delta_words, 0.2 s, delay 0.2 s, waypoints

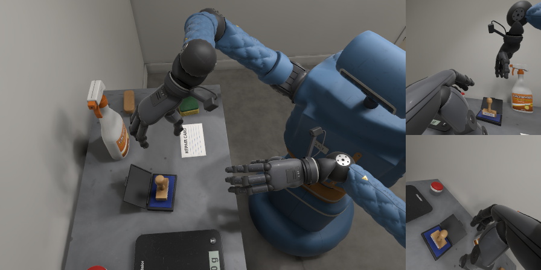R -103 564 392, 0 100 0, -95 0 -32, 64, tips 17 7 124, 27 87 125, 6 87 124, -16 87 121. L 100 628 335, -79 53 31, 60 57 57, 96, tips 17 13 122, 29 -106 123, 6 -107 125, -18 -107 121. Camera 769, 0 82 57, 100 0 0

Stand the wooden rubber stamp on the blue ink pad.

done
